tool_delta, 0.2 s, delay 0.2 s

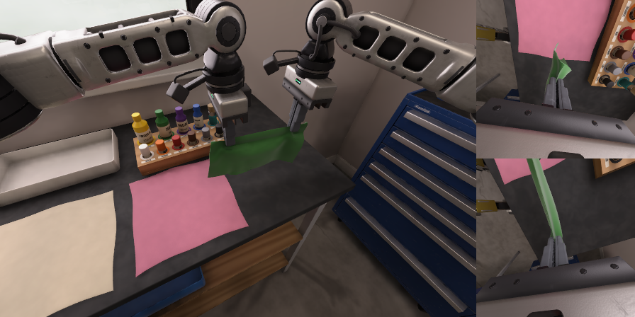R 133 273 386, -8 100 -3, -32 0 95, 2. L -19 272 334, 4 100 2, -32 -1 95, 2. Base. Head -8 45. Camera 438, 0 71 71, 100 0 0

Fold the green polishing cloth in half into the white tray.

R557478496499500509501 L554490489502501509501 B500500500
